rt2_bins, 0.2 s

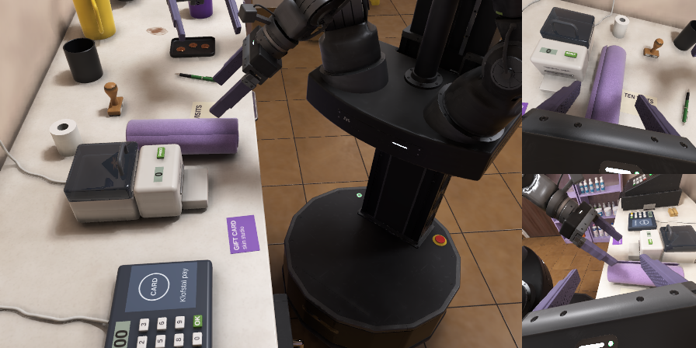R 326 -355 217, 46 76 -47, 87 -50 4, 110. L 413 -247 150, 45 -51 -73, -75 -67 0, 100. Camera 936 318 683, -53 -46 -71, -65 76 0

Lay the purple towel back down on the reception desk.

1 128 128 128 128 128 128 0 128 128 128 128 128 128 23
